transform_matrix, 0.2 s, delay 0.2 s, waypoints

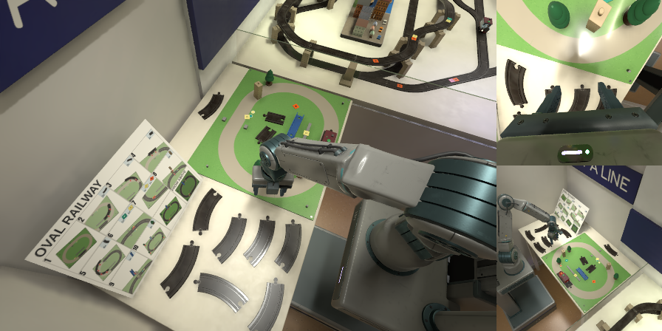R 460 15 914, 0 0 -100, -92 -39 0, 70. Base. Camera 398 340 1617, 20 -47 -86, -91 -42 2
matrix: 0.391 -0.920 0.002 0.460 -0.920 -0.391 -0.001 0.015 0.001 -0.001 -1.000 0.914; gripper: 0.070
base: 0.000 0.000 0.000

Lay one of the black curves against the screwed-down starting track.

matrix: 0.031 -0.999 0.006 0.427 -0.999 -0.031 0.005 0.120 -0.005 -0.006 -1.000 0.871
